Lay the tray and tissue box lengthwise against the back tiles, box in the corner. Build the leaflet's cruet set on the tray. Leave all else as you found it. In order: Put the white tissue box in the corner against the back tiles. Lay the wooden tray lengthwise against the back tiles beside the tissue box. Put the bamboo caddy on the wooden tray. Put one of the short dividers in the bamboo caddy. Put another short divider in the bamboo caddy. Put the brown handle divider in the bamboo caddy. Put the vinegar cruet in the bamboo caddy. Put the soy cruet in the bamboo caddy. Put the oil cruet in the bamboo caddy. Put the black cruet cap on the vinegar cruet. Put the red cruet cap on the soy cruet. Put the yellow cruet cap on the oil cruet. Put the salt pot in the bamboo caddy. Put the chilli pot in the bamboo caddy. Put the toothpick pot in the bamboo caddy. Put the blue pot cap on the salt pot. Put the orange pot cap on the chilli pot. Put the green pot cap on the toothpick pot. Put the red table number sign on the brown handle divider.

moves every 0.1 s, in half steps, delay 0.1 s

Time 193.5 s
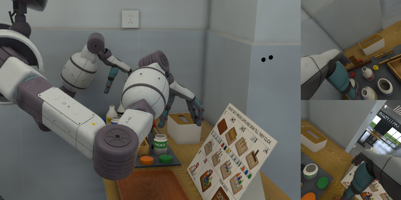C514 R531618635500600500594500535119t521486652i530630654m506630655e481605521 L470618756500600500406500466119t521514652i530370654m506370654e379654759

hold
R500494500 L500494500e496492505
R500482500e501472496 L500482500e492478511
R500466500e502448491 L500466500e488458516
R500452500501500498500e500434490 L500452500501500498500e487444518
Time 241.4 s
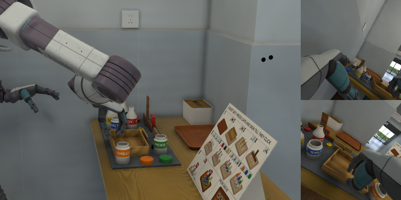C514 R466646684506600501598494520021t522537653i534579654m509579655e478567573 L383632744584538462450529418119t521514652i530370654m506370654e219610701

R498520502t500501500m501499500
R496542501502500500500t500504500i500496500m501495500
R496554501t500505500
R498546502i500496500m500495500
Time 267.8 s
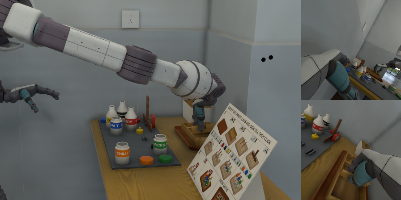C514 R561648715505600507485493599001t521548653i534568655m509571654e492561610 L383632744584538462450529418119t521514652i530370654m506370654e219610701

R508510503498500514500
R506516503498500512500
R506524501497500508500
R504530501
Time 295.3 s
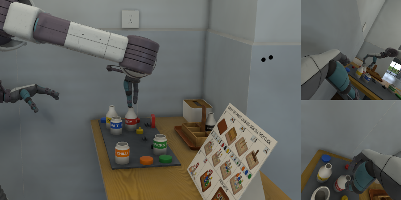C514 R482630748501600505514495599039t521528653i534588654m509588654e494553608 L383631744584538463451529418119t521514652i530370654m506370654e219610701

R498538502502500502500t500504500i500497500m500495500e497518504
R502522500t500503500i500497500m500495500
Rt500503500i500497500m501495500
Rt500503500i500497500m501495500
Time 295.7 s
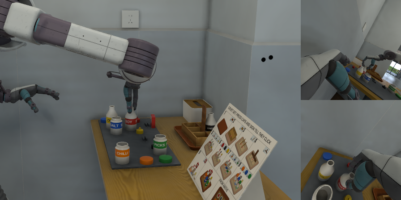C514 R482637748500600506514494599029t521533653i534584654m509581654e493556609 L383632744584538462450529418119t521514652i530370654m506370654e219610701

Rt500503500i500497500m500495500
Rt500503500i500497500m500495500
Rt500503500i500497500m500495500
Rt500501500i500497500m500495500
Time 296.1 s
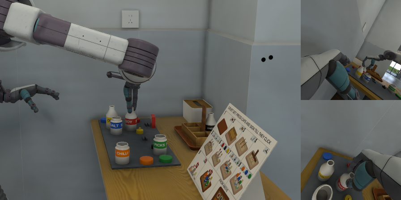C514 R482637748500600506514494599022t521536653i534580654m509576655e493556609 L383632744584538462451529418119t521514652i530370654m506370654e219610701

Rt500499500i500497500m500500499
Ri500497500m500501499
Ri500496500
hold
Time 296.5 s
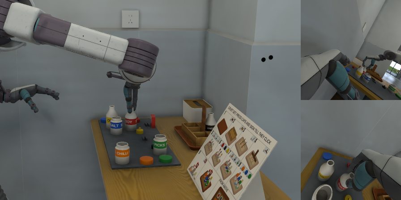C514 R482637748500600506514494599021t521535653i534577654m509575654e493556609 L383632744584538462451529418119t521514652i530370654m506370654e219610701

R500498500i500496500
R498496500i500496500
R500490500i500496500
R502470500i500496500
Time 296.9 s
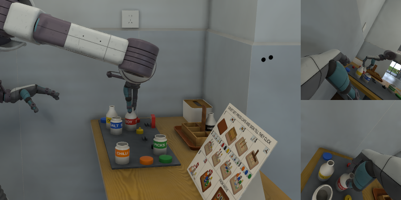C514 R482636748500600506514494599019t521535653i534573654m509576654e493556609 L383632744584538462451529418119t521514652i530370654m506370654e219610701

R510444500t500505499i500499499m500499499
R531422499t501511498i499498499m499496499
R557420497t501515496i499496498m499493498
R588440496498498500500t501514496i499495498
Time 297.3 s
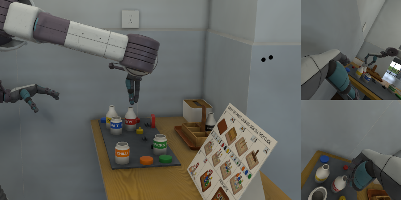C514 R486625748500600506514494599010t522541652i533570654m509574653e494552607 L383632744584538462451529418119t521514652i530370654m506370654e219610701

R590472496t499496502i501501501m500501501e504472499
R555494499t499495503i501501502m501500502
Ri501501502m501499502
Rt500502501i500497501
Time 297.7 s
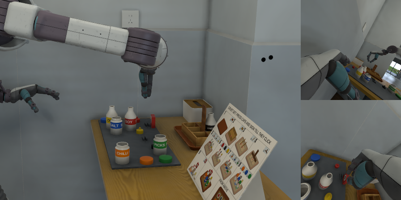C514 R500619748500600505513495599006t521543653i534569654m509571654e495546606 L383632744584538463451529418119t521514652i530370654m506370654e219610701

Rt500504500i500496500m500495500
Rt500505500m500495500
Rt500505500
R498502500t500498500i500506500m500505500
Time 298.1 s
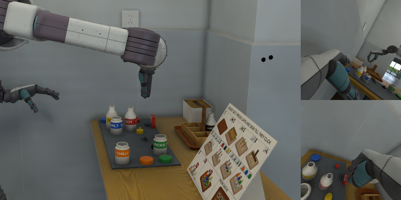C514 R499619747500600505513495599000t521547653i534565655m509566654e495546607 L383632744584538462451529418119t521514652i530370654m506370654e219610701

R486502500500498500500t500494500i500511500m500510500
R474504500500496500500t500490500i500513500m500513500
R467504501500496500500t500488500i500513500m500512500
R465508500500496500500t500488500i500511500m500511500
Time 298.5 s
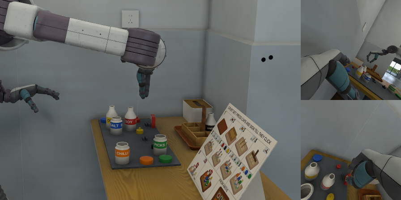C514 R497619747500600505512495599010t521543653i534574654m509574654e495546606 L383632744584538462451529418119t521514652i530370654m506370654e219610701

R459512501500494500500t500488500i500511500m500511500
R453516500500494500500t500491500i500508500m500508500
R451516500500494500500
R457516501500494500500
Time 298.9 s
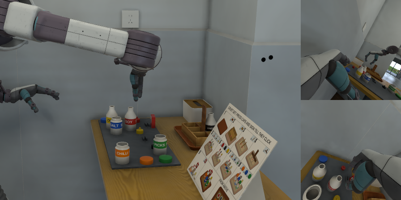C514 R489621748500600505509495599037t521529653i534587654m509587654e494548607 L383632744584538462450529418119t521514652i530370654m506370654e219610701

R471520501i500501500
R486524500500498500500
R492526499
R494522499
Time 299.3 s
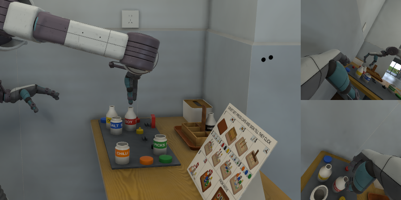C514 R483626747500600505506495600042t521527653i534589655m509589654e494550607 L383632744584538462450529418119t521514652i530370654m506370654e219610701

R496514501
hold
hold
hold
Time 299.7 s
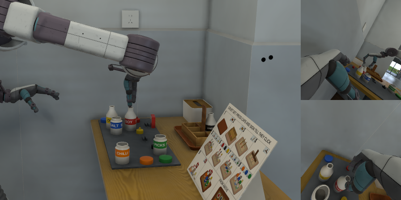C514 R482628748500600505506495600042t521527653i534589655m509589654e494552608 L383632744584538462451529418119t521514652i530370654m506370654e219610701

R500520500t500502500i500498500m500498500e500502502
R500538500t500505500i500495500m500495500e499510506
R498548500e497516506
R498540500t500504500i500495500m500495500
R500524500502500500500t500503500i500495500m500495500
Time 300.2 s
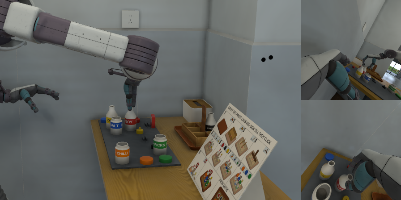C514 R482633748500600505506495600036t521529653i534586655m509586654e493554609 L383632743584538462450529418119t521514652i530370654m506370654e219610701

Rt500503500i500495500m500495500
R500502500t500503500i500495500m500495500
Rt500504500i500495500m500495500
Rt500504500i500495500m500495500
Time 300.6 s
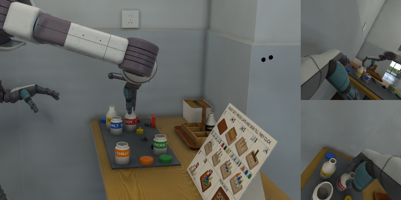C514 R482637748500600506506494600025t521534653i534580655m509579654e493555609 L383632744584538462451529418119t521514652i530370654m506370654e219610701

Rt500504500i500495500m500495500
Rt500499500i500495500m499500500
Ri500495500
Ri500495500
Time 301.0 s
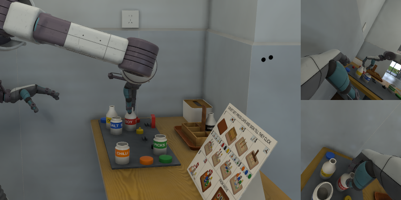C514 R481637748500600506506494600019t522536653i534574655m509576655e493555609 L383632744584538462451529418119t521514652i530370654m506370654e219610701

Ri500494500
Rt500504499i499498499m500498499
R500498500t501510498i499497498m500496498
R500496500t501512498m500495498
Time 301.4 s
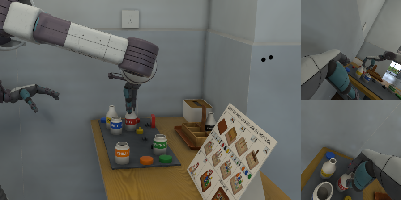C514 R481637748500600506506494600018t521534653i534569655m508576655e493555609 L383632744584538462451529418119t521514652i530370654m506370654e219610701

R502490500t501511498i499496499
R502472500t501511497i499495498m500494498
R506450499t501513496i498493497m500493497
R522426500t501514496m500492497
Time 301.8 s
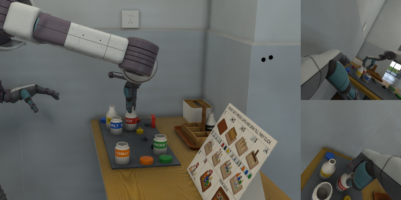C514 R482636748500600506506494600015t522538653i534570655m509576654e493555608 L383632744584538462450529418119t521514652i530370654m506370654e219610701

R543418499t501516495i498493497m500491496
R571434498t501517495i499492497m500490496e507460493
R594462495t501518494i499491497e507470497
R608486495m499489495e504484503
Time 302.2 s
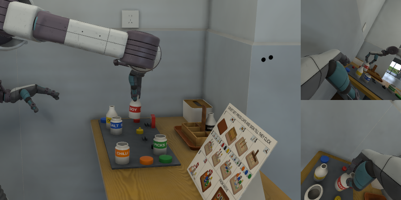C514 R487622748500600506506494600014t522538653i533569654m509576654e494548606 L383631744584538463451529418119t521514652i530370654m506370654e219610701

R612496496i498492497e502494511
R612500496
R610504496
R610502498
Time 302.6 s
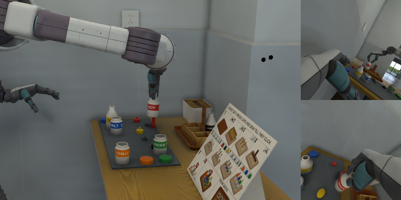C514 R511620747500600506506494600013t522539652i534568654m509576654e495546608 L383632744584538463451529418119t521514652i530370654m506370654e219610701

R610502498
R610504496
R612504494498500498500e503508543
R612502496e504506551
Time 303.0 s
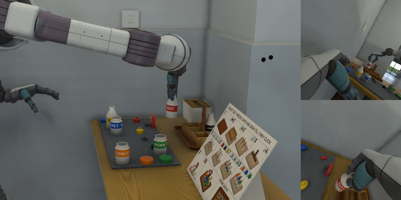C514 R534620746499600506506494600013t522539652i534568654m508576654e495548613 L383632744584538463451529418119t521514652i530370654m506370654e219610701

R612500498e503508557
R608502497e501512565
R604502497e500510573
R590498496
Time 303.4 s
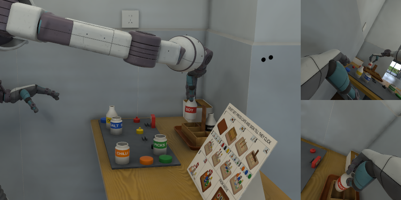C514 R556621746499600505505495600013t522539652i534568654m508576654e496551625 L383632744584538463451529418119t521514652i530370654m506370654e219610701

R567504497
R536508500
R514514500t501517495i498494498m500488495
R500516500
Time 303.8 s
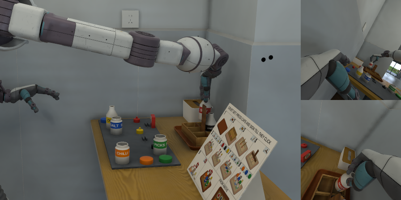C514 R570622745500600506506494600013t521539652i534568654m508576654e495552637 L383632744584538463451529418119t521514652i530370654m506370654e219610701

R498512500
hold
R500502500
hold
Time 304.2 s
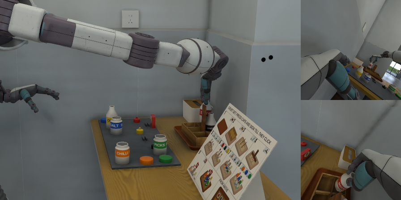C514 R570624745500600505506495600013t521539652i533569654m509576654e494553638 L383632744584538462451529418119t521514652i530370654m506370654e219610701

hold
hold
R503516507
R505532509
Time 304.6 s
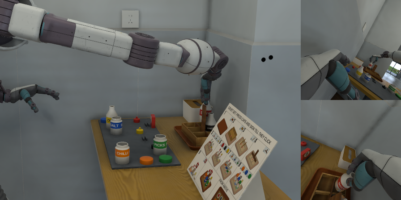C514 R570625745500600505506495600013t521539652i533569654m509576654e494553638 L383632744584538462451529418119t521514652i530370654m506370654e219610701

R503552509
R502554502
R500546500
R500530498
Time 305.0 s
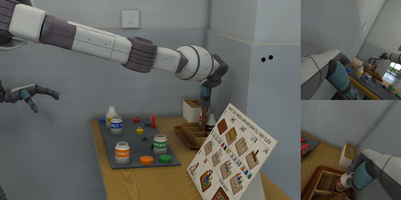C514 R571633747500600505506495600013t521539652i533569654m509576654e493558643 L383632744584538462450529418119t521514652i530370654m506370654e219610701

R500514498i499494498m499487494
hold
hold
hold
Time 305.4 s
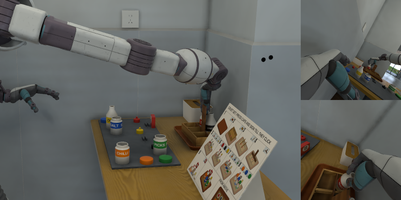C514 R571637746501600505506495600013t522539652i533568654m509576654e492560644 L383632743584538462451529418119t521514652i530370654m506370654e219610701

R500502500
Rt500509498i499497499m500494497
R500500500t500501500i499500500m500499500
Rt500499500i500501500m500501500
hold
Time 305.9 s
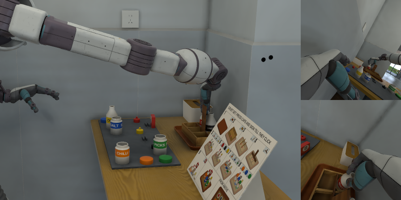C514 R571637746501600505506495600014t521538653i533569654m509576654e492560644 L383632743584538462451529418119t521514652i530370654m506370654e219610701

R502486502t500500499i500501500m500501500e505486497
R500462500t500499500i500502500m500501500e508474487
R492436501t500496500i500506500m500505500e513466468
R472426499t500490500i500513500m500509500e515464448
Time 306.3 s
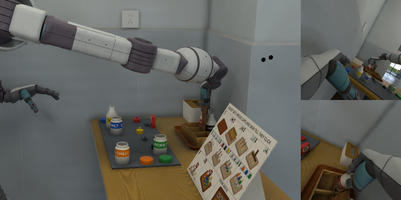C514 R571634747501600505506495600017t521536652i533570654m509578654e493558643 L383632744584538462451529418119t521514652i530370654m506370654e219610701

R443444501t500489500i500517500m500511500e514470429
R415470502t500492500e509478418
R394498505t500498501e505488422
R386508506e501492429
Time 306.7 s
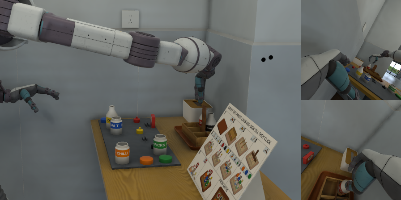C514 R561623747501600505506495600041t521526653i533586654m509588654e495551630 L383632744584538462451529418119t521514652i530370654m506370654e219610702

R385506508i500501501e500490441
R385504508t500501500e498490451
R386506506e499490459
R386506506e498490465
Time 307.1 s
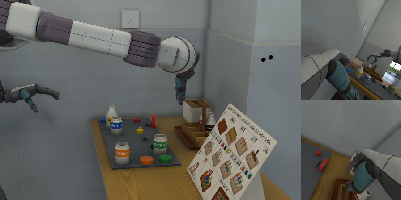C514 R541624748501600505506495600042t521526653i533589655m509589654e495549617 L383632744584538462450529418119t521514652i530370654m506370654e219610701

R386508506e498494473
R388506506e497494479
R388508506
R387506508
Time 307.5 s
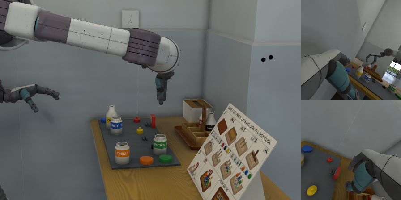C514 R515625749501600505506495600042t521527653i533589655m509589654e495547611 L383632744584538462450529418119t521514652i530370654m506370654e219610701

R386506506
R386508506
R388506506
R387506508e500514510
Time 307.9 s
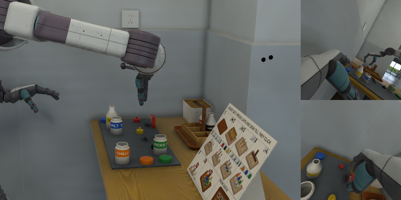C514 R492627750501600505506495600042t521527653i533589655m509589654e495549610 L383632744584538462450529418119t521514652i530370654m506370654e219610702

R388506506e500516514
R392506507e499520518
R406504507
R426504504
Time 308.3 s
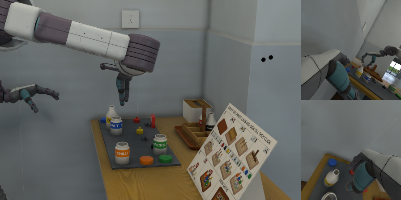C514 R470628751500600505506495600042t521527653i533589655m509589654e494553612 L383632744584538462451529418119t521514652i530370654m506370654e219610701

R453504500
R478500500
hold
R500500502
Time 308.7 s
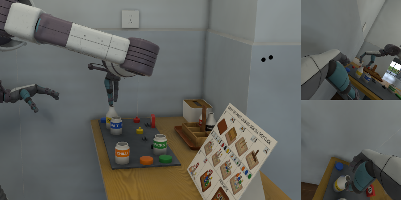C514 R459628751500600505506495600042t521527653i533589655m509589654e494556615 L383632744584538462451529418119t521514652i530370654m506370654e219610701

hold
hold
hold
R500518500t500502500i500497500m500498500
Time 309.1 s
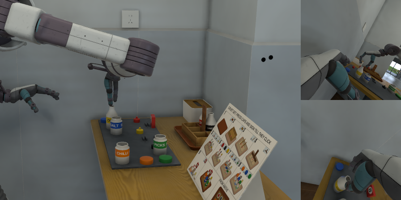C514 R459628751500600505505495600042t521527653i533589655m509589654e494556615 L383632744584538462451529418119t521514652i530370654m506370654e219610701

R500534500t500505500i500494500m500495500
R500544500t500505500i500494500
R502536502502502500500t500505500i500493500m500495500
R502524500t500504500i500493500m500495500
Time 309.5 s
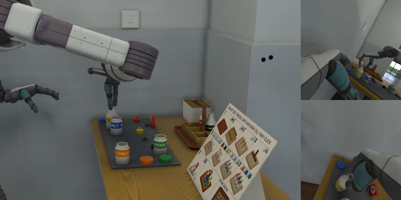C514 R459634752500600505505495600033t521531653i533584655m509585654e493559615 L383632744584538462450529418119t521514652i530370654m506370654e219610701

R500512500t500504500i500493500m500495500
R500500500t500504500i500493500m500495500
Rt500504500i500493500m500495500
Rt500505500i500493500m500495500
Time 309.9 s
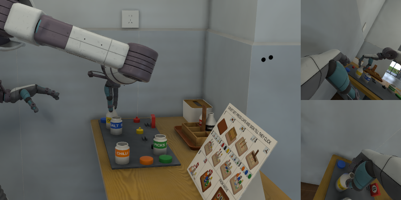C514 R459637752500600506506494600023t522535653i533576655m509580654e492561615 L383632744584538463451529418119t521514652i530370654m506370654e219610701

Rt500505500i500493499m500495500
Rt500500499i500498499m500495500
Rt500503499i500497499m500499500
Rt501511497i499494498m500497498
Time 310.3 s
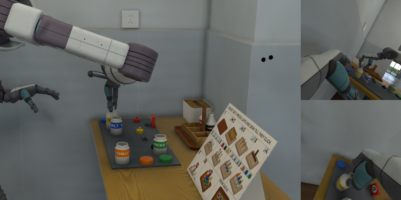C514 R459637752500600506506494600017t521535654i534571655m509574655e492561615 L383632744584538462451529418119t521514652i530370654m506370654e219610701

Rt502519495i498490497m500495497
Rm500494497
R500498500
R500496500t502516496
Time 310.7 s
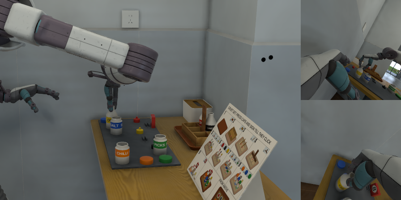C514 R459637752500600506506494600014t521538653i534570655m509575654e492561615 L383632744584538462451529418119t521514652i530370654m506370654e219610701

R500490500
R500468500m499493497e506476501
R504442499
R515412492t502517496
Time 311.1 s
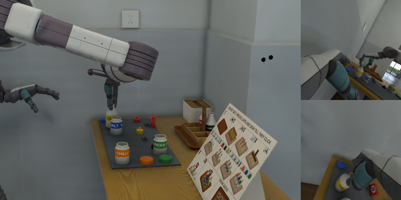C514 R459633752500600506506494600014t521538653i534570655m509575654e493559615 L383632744584538463451529418119t521514652i530370654m506370654e219610701

R528404478t503519495i498489496m500492496
R553414460t503521494i498488496m500491496
R576442444t503522493i497487495m500490495
R594472432e491456421
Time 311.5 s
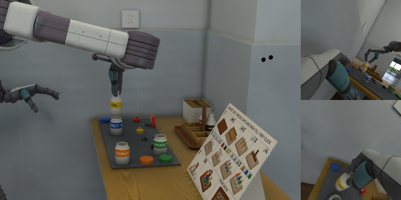C514 R467616746500600506506494600013t521538653i535570655m509575654e494549609 L383632744584538462451529418119t521514652i530370654m506370654e219610702

R601490429e488460425
R603500430
R601504429498498502500
R604502434
